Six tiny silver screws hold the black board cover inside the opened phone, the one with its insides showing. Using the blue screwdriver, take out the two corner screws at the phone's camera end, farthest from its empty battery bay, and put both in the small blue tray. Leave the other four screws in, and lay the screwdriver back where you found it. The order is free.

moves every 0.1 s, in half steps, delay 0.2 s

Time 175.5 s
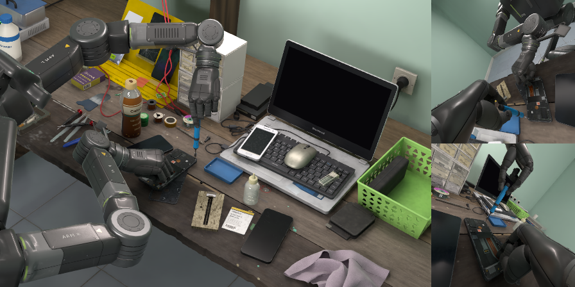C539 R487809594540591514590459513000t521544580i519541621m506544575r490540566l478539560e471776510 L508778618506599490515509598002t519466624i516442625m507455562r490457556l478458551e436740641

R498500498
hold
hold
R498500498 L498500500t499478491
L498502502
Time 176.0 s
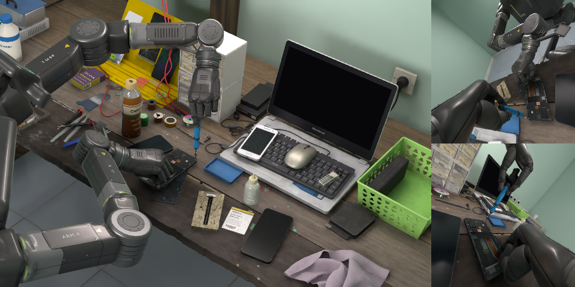C539 R486809594540591514590459513000t521544580i517548625m506544575r490540566l478539560e471776510 L507778618506599489515509598002t518466624i516442625m507455562r490457556l478458551e436740641

L500504502
hold
L498506498
L498506496
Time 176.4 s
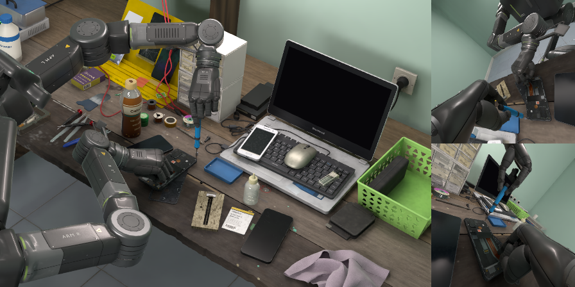C539 R486809594540591514590458513000t521544580i517548625m506544575r490540566l478539560e471776510 L508778618506599489515509598002t517465624i516442626m507455562r490457556l478458551e437740641

L498504498
L498504498i505524489
hold
hold
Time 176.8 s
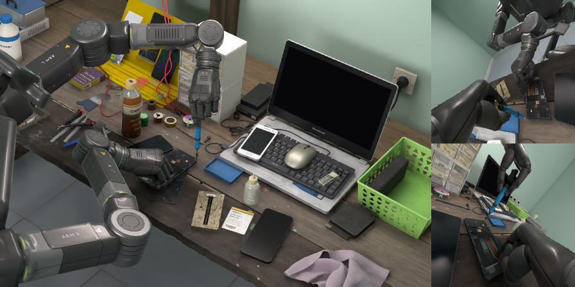C539 R486809594540591514590458513000t521544580i517548625m506544575r490540566l478539560e471776510 L508779618506599489515509598002t516465624i516442626m507455562r490457556l478458551e437740641

L498498498
L498494498
L498494496
hold
